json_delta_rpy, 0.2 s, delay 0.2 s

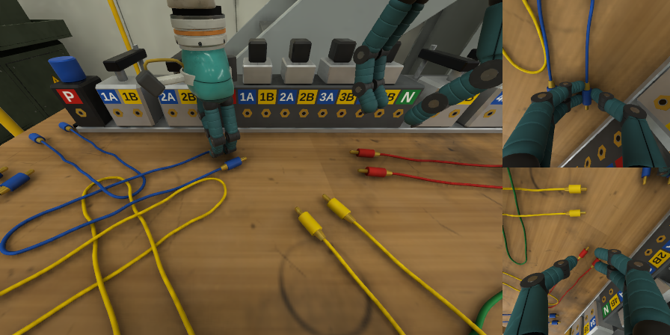R 381 -158 121, -1 0 -100, 84 54 -1, 25, tips 0 -22 146, 12 20 147, -12 20 147. L 451 60 16, 0 1 -100, 86 52 0, 8, tips 0 15 145, 12 -10 146, -12 -12 146. Base. Head 0 43. Camera 191 0 203, 73 0 -68, 0 -100 0

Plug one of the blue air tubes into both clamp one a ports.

{"right": {"position": {"x": 0.4, "y": 6.0, "z": -0.9}}, "left": {"position": {"x": 0.2, "y": 0.9, "z": 11.9}, "grip": 0.00}}
